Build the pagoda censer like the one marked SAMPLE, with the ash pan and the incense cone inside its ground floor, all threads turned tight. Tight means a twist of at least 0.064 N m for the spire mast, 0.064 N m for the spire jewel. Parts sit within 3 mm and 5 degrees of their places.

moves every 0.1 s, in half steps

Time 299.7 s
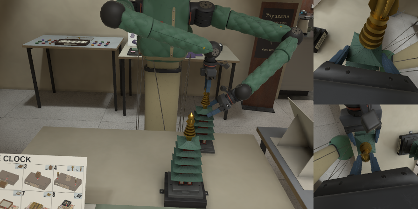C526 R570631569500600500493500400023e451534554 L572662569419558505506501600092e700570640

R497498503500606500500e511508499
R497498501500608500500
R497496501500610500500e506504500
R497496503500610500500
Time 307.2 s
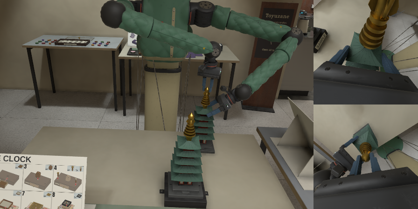C526 R570632569499600501409499541024e452534554 L572662569418558505507501600092e701570640

R497498503498500499511 L497498503501500498518
hold
hold
hold
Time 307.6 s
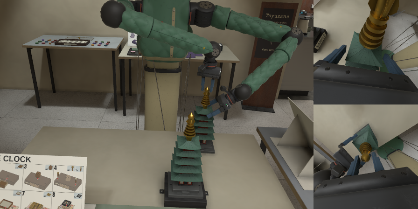C526 R570632569500600500409500540035e452534554 L572663569419558505507500600110e700570640

hold
R497496501 L499496502
R497482501 L510488501
R499458502e506484502 L527476500
R494436506e499470504 L552458500
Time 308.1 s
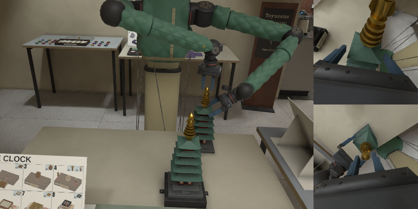C526 R570628569500600500409500541035e451531555 L575660569419558505507500600110e702568642

R486424512e484462505 L577440498
R467432523e468464507 L583434498
R438456541 L575442497
R413486554 L556456497
